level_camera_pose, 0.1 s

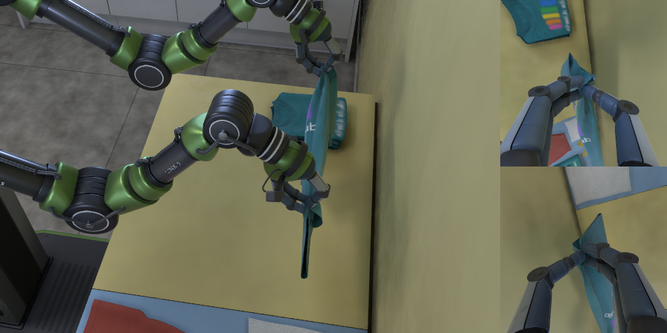R 106 861 620, 34 94 -6, -89 34 29, 0, tips 0 -6 141, 12 7 144, -12 7 144. L 167 862 993, 34 94 -6, 86 -33 -39, 0, tips 0 6 142, 12 -8 144, -12 -8 144. Base. Camera 1994, 0 77 63, 100 0 0
R527715405534594494411534529000t500500500i500500500m500500500 L542716498534594494586467461000t500500500i500500500m500500500 B500500500

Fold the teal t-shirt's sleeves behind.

R528717405534594494411534529000t500516491i500487494m500486494 L543717498534594494586466461000t500483491i500515493m500513494
